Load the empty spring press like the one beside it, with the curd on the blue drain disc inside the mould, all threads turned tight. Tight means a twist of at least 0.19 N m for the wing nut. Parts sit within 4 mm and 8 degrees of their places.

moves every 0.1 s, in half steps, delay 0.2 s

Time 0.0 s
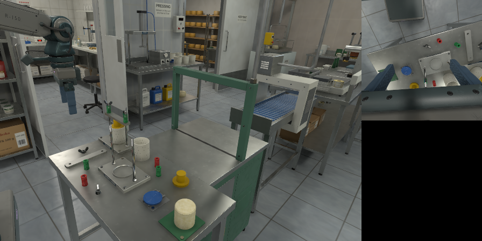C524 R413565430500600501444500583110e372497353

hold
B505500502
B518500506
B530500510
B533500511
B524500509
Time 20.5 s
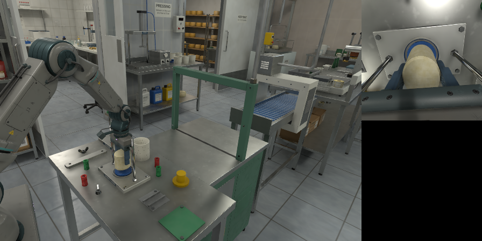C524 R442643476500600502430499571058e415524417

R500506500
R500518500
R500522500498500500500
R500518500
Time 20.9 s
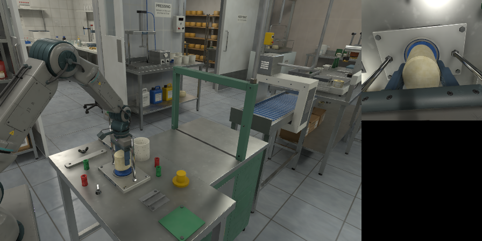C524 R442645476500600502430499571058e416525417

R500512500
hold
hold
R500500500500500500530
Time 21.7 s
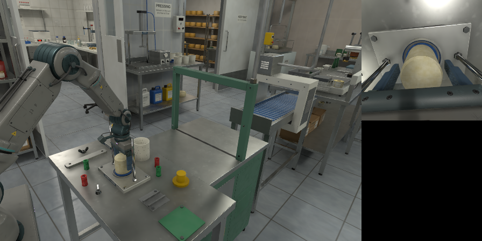C524 R442648476500600501430500571088e416527420

R500472498
R502448500
R504432504
R512432510500500500514
R530450528
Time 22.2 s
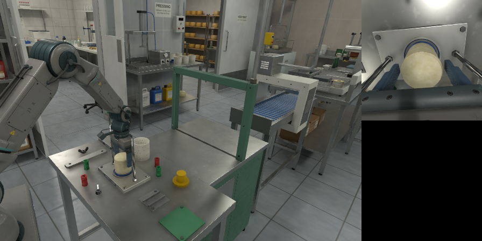C524 R442643476500600501430499571088e415524417

R548474548
R557494563
R555502570
R545506576
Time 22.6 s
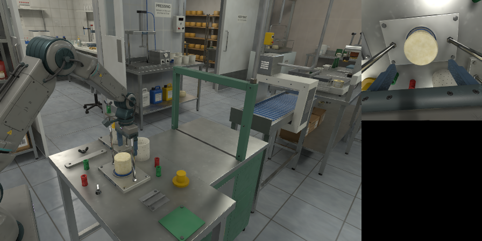C524 R448632482500600501430499571102e416524416

R533510584
R515514590
R501514590
R493512572
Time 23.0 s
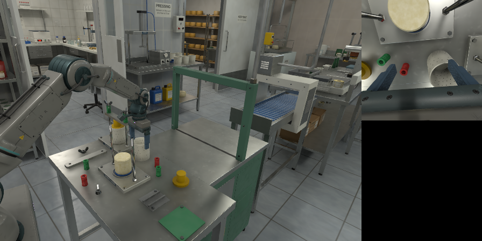C524 R458633498500600500430500571102e422539427

R492508550
R494502526
R498500508
hold
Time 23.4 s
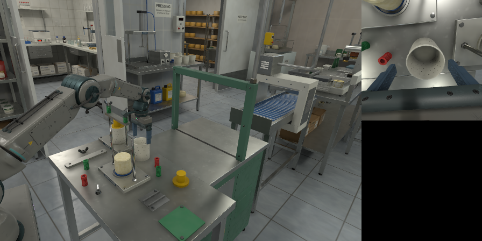C524 R457635514500600500430500571102e422554436

hold
R498516498
R496530496502500500500
R498538498
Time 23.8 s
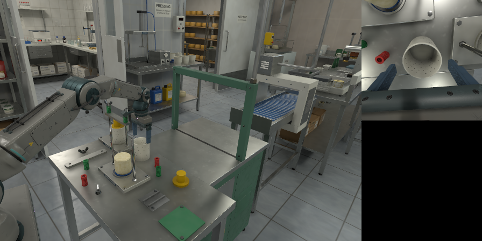C524 R457635515500600501430500571102e422555437

R500536500
R500534500
R500528500
R500516498
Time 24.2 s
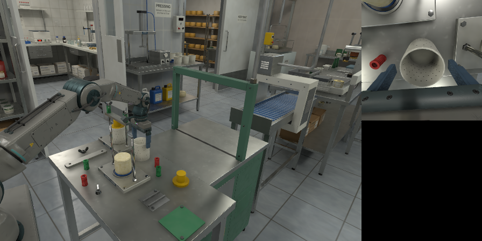C524 R456643515500600501430499571102e422557438

hold
R500500500
R500500500500500500497
hold
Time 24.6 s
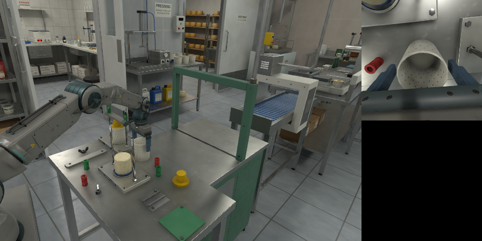C524 R456647515500600501430499571102e422559438

R500500500500500500497
hold
R500500500500500500497
hold
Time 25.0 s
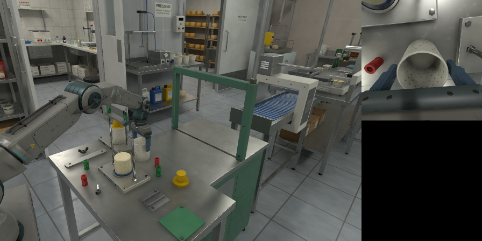C524 R456647515500600501430499571096e422559438

R500500500500500500497
hold
R500500498500500500497
hold
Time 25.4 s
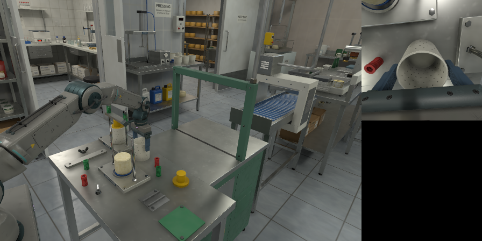C524 R456647515500600501430499571090e422559438

R500498500500500500497
hold
R500500500500500500497
hold
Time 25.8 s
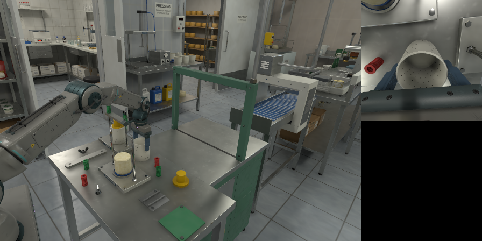C524 R456647515500600501430499571084e422559438

R500500500500500500497
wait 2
R500472496
R504444492
R510424474
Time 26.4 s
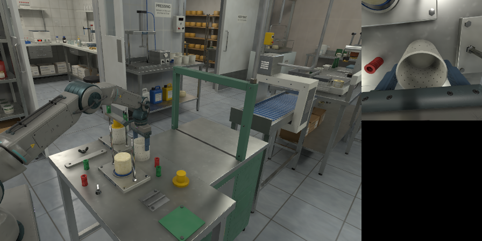C524 R456646515500600501430499571083e422559438

R518418454
R523416436
R521420426
R501438424
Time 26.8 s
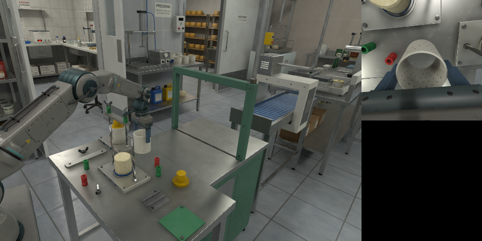C524 R459630508500600502430499571083e422548433

R479458428
R459478434
R447492438
R441498439
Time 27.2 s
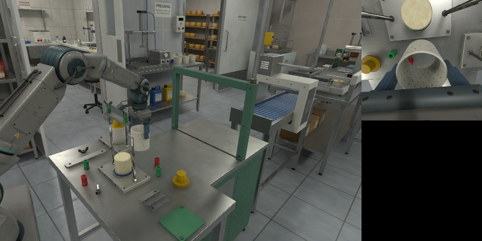C524 R458618491500600502430499571083e420530420

R443500443
R452500454
R464500466
R480498482
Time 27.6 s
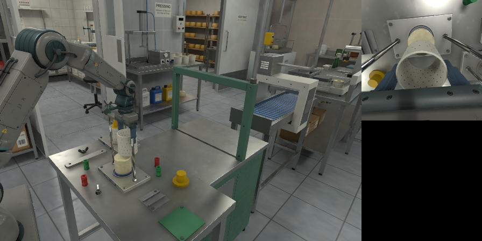C524 R445618478500600502430499571083e411516408

hold
hold
hold
R500510500
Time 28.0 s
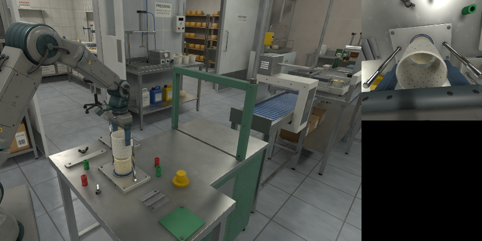C524 R442618475500600501430499571083e410515407

R498518500
R498522500
R500522500
R502534500
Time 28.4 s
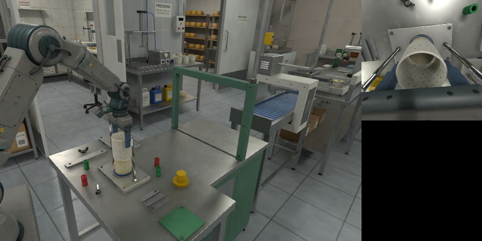C524 R442621476500600501430499571083e410515407

R500546500
R500554500
R500558500
R500554500
